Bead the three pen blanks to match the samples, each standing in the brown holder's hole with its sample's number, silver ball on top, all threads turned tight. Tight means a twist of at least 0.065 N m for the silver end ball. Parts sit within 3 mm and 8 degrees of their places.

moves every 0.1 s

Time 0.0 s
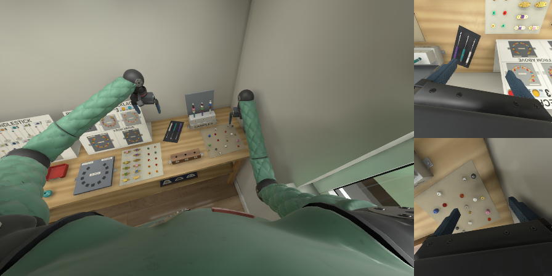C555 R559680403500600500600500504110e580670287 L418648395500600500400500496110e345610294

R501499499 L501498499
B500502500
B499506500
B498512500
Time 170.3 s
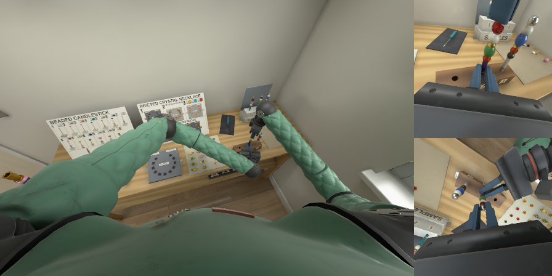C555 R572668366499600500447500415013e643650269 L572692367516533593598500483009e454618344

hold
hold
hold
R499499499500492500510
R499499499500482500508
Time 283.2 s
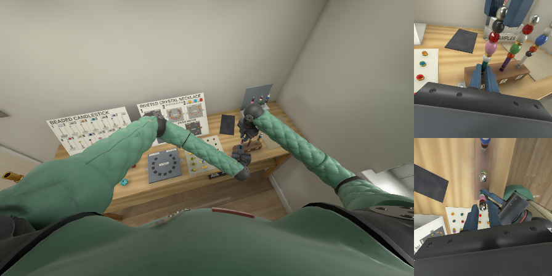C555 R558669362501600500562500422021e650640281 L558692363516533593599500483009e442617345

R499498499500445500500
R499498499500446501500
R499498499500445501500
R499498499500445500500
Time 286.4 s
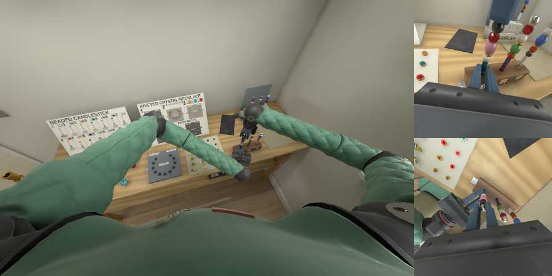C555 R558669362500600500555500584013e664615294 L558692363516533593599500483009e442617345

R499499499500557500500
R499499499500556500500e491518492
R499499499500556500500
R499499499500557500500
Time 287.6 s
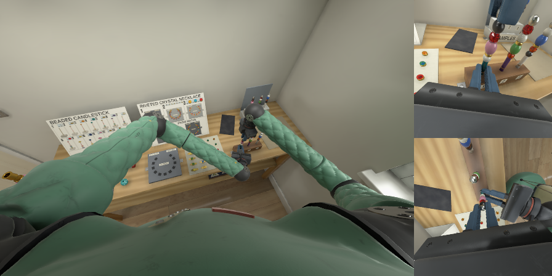C555 R558669362499600500517500401013e647644278 L558692363516533593599500483009e442617345

R499499498500557499500
R499499499500552500500e467529486
R499499499500534500500
R499499499
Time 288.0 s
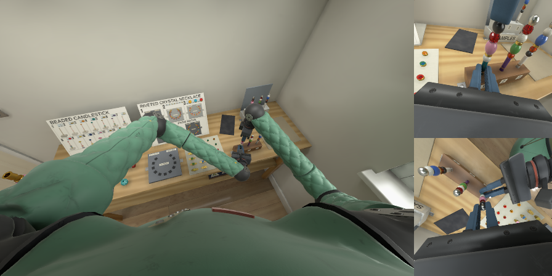C555 R558669362499600500457500409013e635655272 L558692364516533593599500483009e442617345

hold
hold
hold
R499499499500492500510
R499499499500482500508
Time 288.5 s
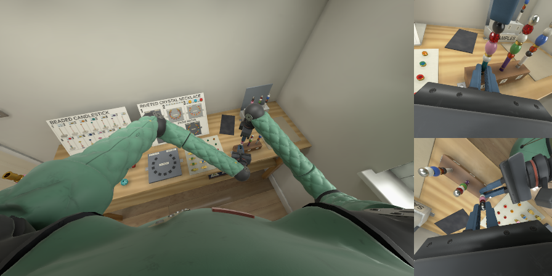C555 R558669362500600500461500408016e636655272 L558692364516533593599500483009e442617345

R499499499500467499500
R499498499501454500500e529471519
R499498499500447500500
R499498499500446500500
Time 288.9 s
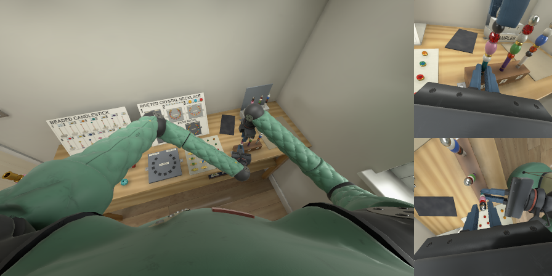C555 R558669362500600500509500400021e646645278 L558692364516533593599500483009e442617345

R499498499500445500500
R499498498500445501500
R499498498500445501500
R499498499500446500500
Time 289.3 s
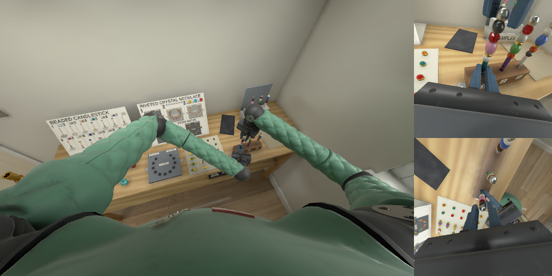C555 R558669362500600500576500435021e655633284 L558692363516533593599500483009e442617345

R499498499500445500500
R498498499500446500500
R499498499500445500500
R499498499500445500500
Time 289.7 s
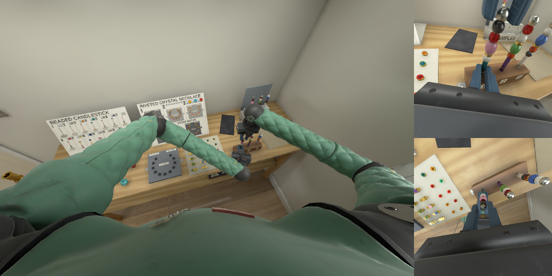C555 R558669362500600501600500507021e660624289 L558692363516533593599500483009e442617345

R500498499500445500500
R499498499500446500500
R499498499500445500500e506479514
R499498499500444500500
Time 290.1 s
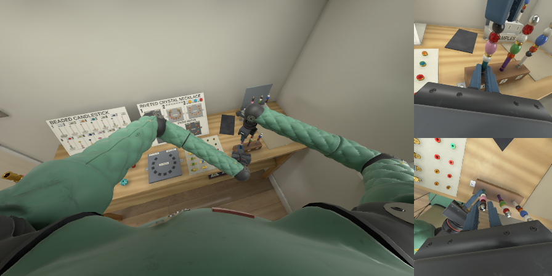C555 R558669362500600500559500581021e664615294 L558692363516533593599500483009e442617345

R499498499500445500500
R499499499500446499500
R499498499500445500500
R499498499500445500500
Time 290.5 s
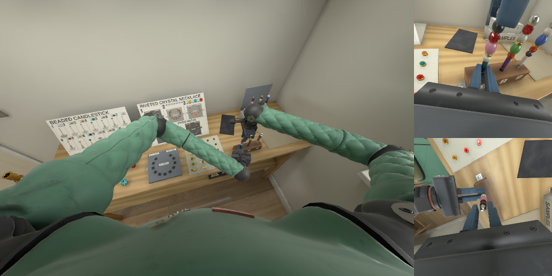C555 R558669362500600500484500599021e666608298 L558692363516533593599500483009e442617345

R499498499500446500500
R499499498500445500500
R499498499500446500500
R499498499500446500500
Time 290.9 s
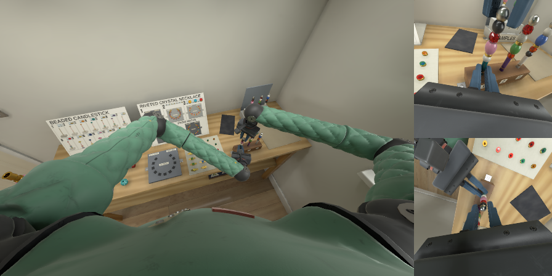C555 R558669362500600500420500560021e667603301 L558692363516533593599500483009e442617345

R499498499500446500500
R499498499500453500479
R499498499501489500500
R499499498500528500500
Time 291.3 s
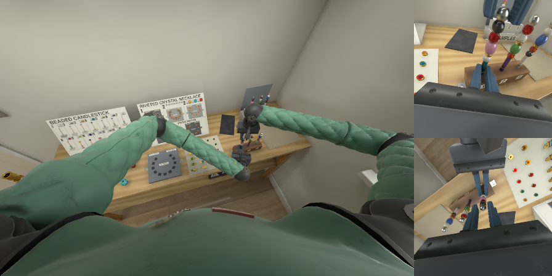C555 R558669362500600500400500509020e668599303 L558692363516533593599500483009e442617345

R499499498500552500500e497511496
R499499499500556500500
R499499499500557500500
R499499499500556500500
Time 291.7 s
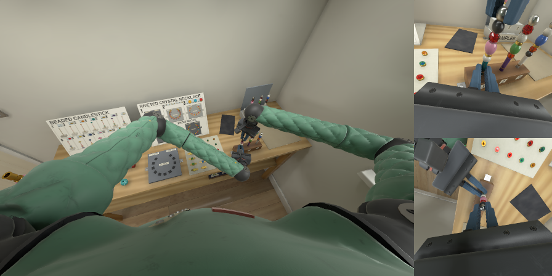C555 R558669362499600500434499575012e667604300 L558692363516533593599500483009e442617345

R499499498500556500500
R499499498500557500500
R499499498499556500500
R499499499499557500500
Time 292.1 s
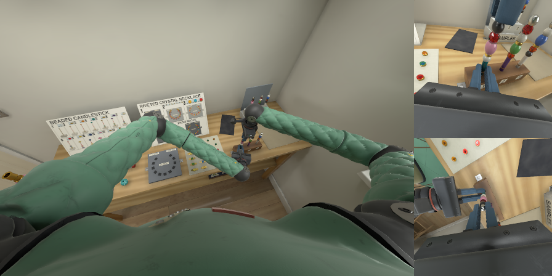C555 R558668362499600501507499600012e666610296 L558692363516533593599500483009e442617345

R499499499499557500500
R499499499499556500500
R499499499500556500500
R499499499500557499500
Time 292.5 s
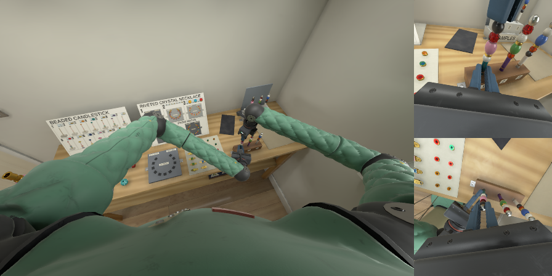C555 R558669362499600500570501572012e663618292 L558692363516533593599500483009e442617345

R499499498500556499500e490519492
R499499499500556500500
R499499499500555500500
R499499499500556500500
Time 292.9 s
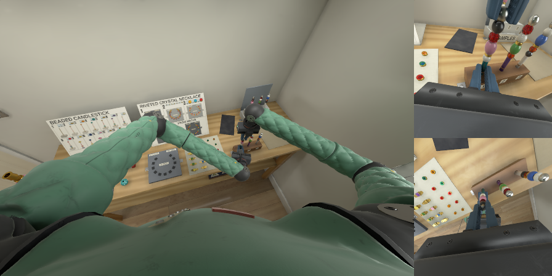C555 R558669362499600500600501491012e659626288 L558692363516533593599500483009e442617345

R499499499500556499500
R499499499500555499500
R499499499500551500500
R499499498500543500500e492511496
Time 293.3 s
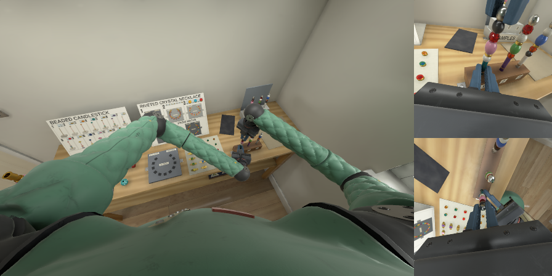C555 R558669362500600500566500425013e652636282 L558692363516533593598500483009e442617345

R499499499500536500500e499500502
R500499499500529499500e500499503
R499499499500523500500e500498503
R499499498500519500500e503494505
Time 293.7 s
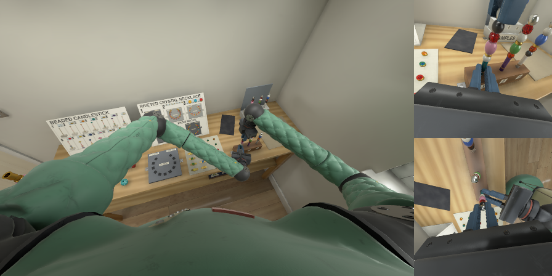C555 R558669362500600500528500404013e653636283 L558692363516533593598500483009e442617345

R499499499500515500500
R499499499500513500500
R499499499500510500500
R499499499500508500500
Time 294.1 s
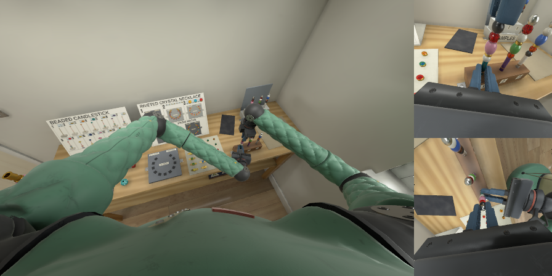C555 R558669362500600500511500401013e653636282 L558692363516533593598500483009e442617345

R499499499500507500500
R499499498501506500500e498501501
hold
hold
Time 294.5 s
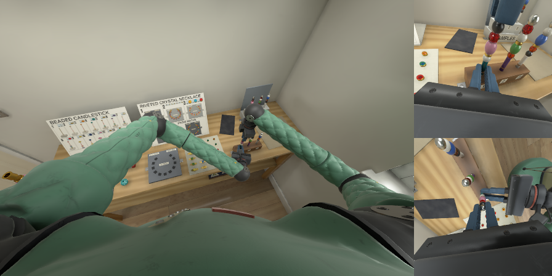C555 R558669362500600500502500400012e652637282 L558692363516533593598500483009e442617345

R499499499
hold
L499498499500500500516
hold
hold
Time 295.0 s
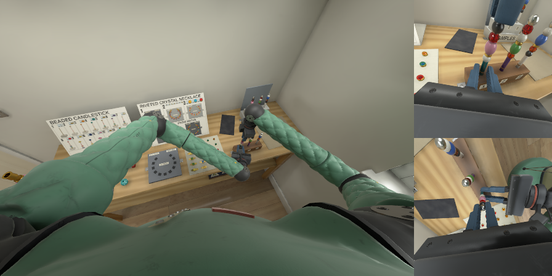C555 R558669362499600500502500400012e652637282 L558692363516533593599500483025e442617345

hold
R499499499499501499500
R499498500496501499500 L499498496
R499497501493501500500e496495516 L498496493
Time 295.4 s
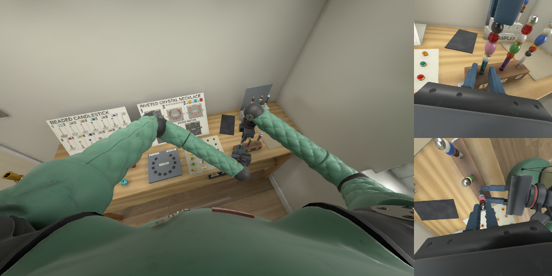C555 R558669362500600497501497400012e651637283 L558692363516533593599500483025e442617345

R499497501494501500500 L497494490
L497493490
R499499499e501494506 L498493489
R499499499e504490507 L498494490
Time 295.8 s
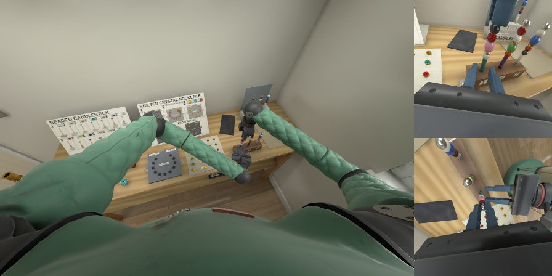C555 R558669363500600493500493400012e652635286 L557690359516533593599500483025e442617345

Re503493506 L499495492
L499497494
R499499499
hold
hold
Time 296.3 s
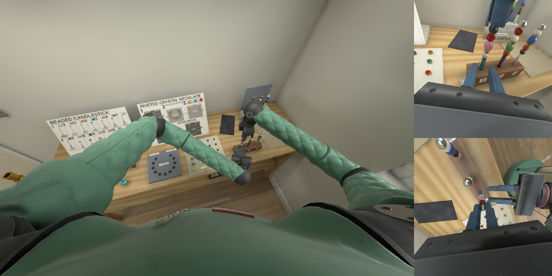C555 R558669363500600493500493400012e653633287 L557689357516533593599500483025e442617345

L499498499
hold
R499500498
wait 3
R499500499499500500514
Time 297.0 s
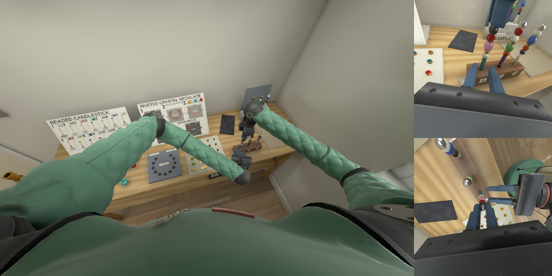C555 R558669363500600493500493400012e653633287 L557689357516533593599500483025e442617345

hold
hold
hold
hold
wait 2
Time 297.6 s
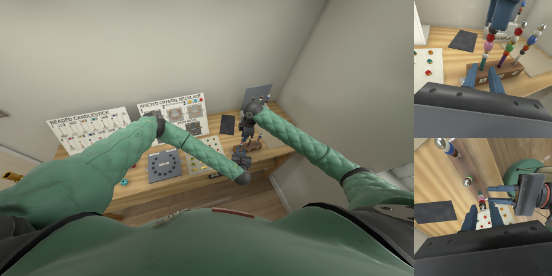C555 R558669363500600492500492400026e653633287 L557689357516533593599500483025e442617345

hold
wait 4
R499488499
R500478498501500500533 L499497498
R505471497501499500500e509485508 L498491493
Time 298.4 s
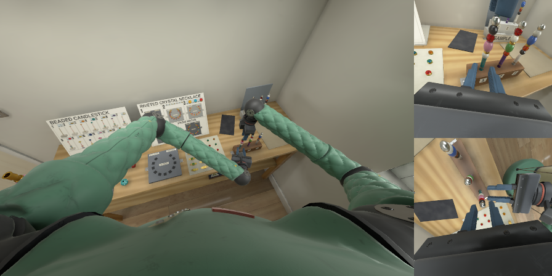C555 R558664362500600493500493400026e653632288 L557688357516533593599500483025e441617345

R510473494500497500500e519472510 L497483487500500499534
R516480493500493500500e523470505 L496473481
R520489491500487501500e523475495 L496464478
R526495489499484501500e524477487 L496460478
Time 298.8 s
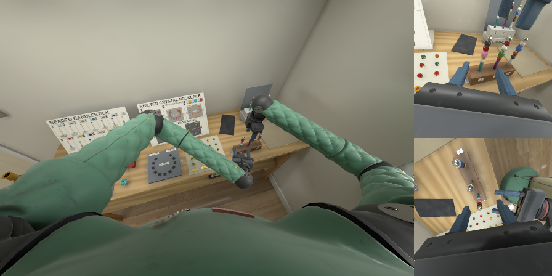C555 R564657360500600493510493401059e663622288 L556679351517533593598500483059e440614346

R530496487499483501500 L496463480
R532497486500483501500 L496470484
R528498488500485501500 L497481489
R521497491500489501500 L498490494
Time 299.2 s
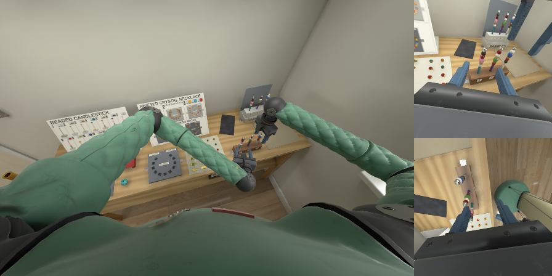C555 R577657356500600493533493406059e673611280 L555667345516533593598500483059e439611348

R513498494500493501500
R506498496
hold
R499498499
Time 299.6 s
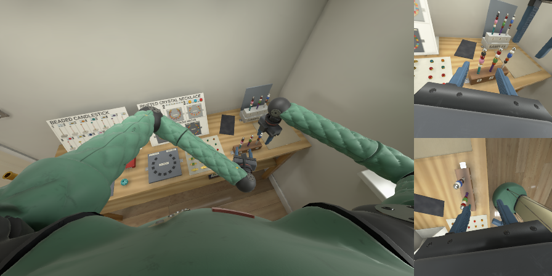C555 R581657354500600493539494408059e676607277 L554667344516533593599500483059e439611348

hold
hold
hold
hold
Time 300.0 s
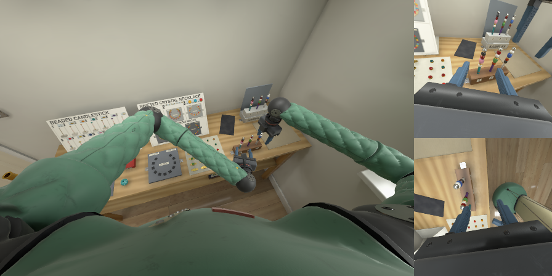C555 R581657354500600493539494408059e676607277 L554667344516533593599500483059e439611348

hold
hold
hold
hold
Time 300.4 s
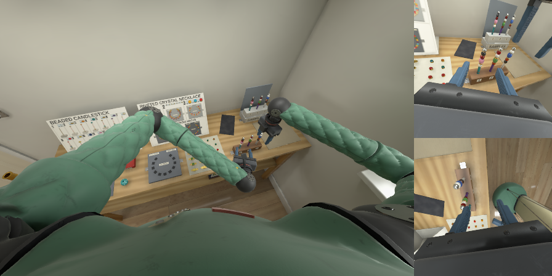C555 R581657354500600493539494408059e676607277 L554667344516533593599500483059e439611348

done
